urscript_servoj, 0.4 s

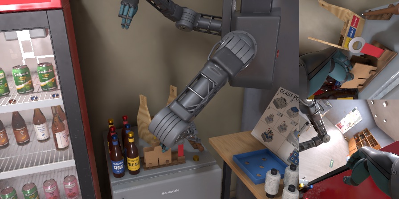R joints 96 8 -58 75 105 -75 -43, 495 145 703, 24 29 -93, -34 92 19, 30, tips 15 24 124, 23 69 125, 7 70 125, -10 40 66. L joints 41 48 -106 116 -27 -54 54, 364 112 103, 48 22 -85, -55 83 -9, 10, tips 15 -34 125, 24 -58 126, 6 -60 125, -10 -40 66. Torso joints 603. Base. Camera -74 1145 843, 40 -83 -39, -91 -41 -6
servoj([1.6720, 0.1328, -1.0052, 1.3161, 1.8328, -1.3077, -0.7534]) # right
rq_move(175) # right
set_thumb([0.015, 0.024, 0.124]) # right
set_index([0.023, 0.069, 0.125]) # right
set_middle([0.007, 0.070, 0.125]) # right
set_ring([-0.010, 0.040, 0.066]) # right
servoj([0.7238, 0.8322, -1.8540, 2.0192, -0.4787, -0.9462, 0.9450]) # left
rq_move(230) # left
set_thumb([0.015, -0.034, 0.125]) # left
set_index([0.024, -0.058, 0.126]) # left
set_middle([0.006, -0.060, 0.125]) # left
set_ring([-0.010, -0.040, 0.066]) # left
set_torso([0.603])
set_base([0.000, 0.000, 0.0000])

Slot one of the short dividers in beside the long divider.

rq_move(174) # right
set_index([0.023, 0.070, 0.125]) # right
servoj([0.7088, 0.8199, -1.8513, 1.9895, -0.4964, -0.9344, 0.9595]) # left
rq_move(252) # left
set_thumb([0.015, -0.035, 0.124]) # left
set_index([0.023, -0.055, 0.125]) # left
set_middle([0.006, -0.052, 0.125]) # left
set_base([0.000, 0.000, 0.0001])
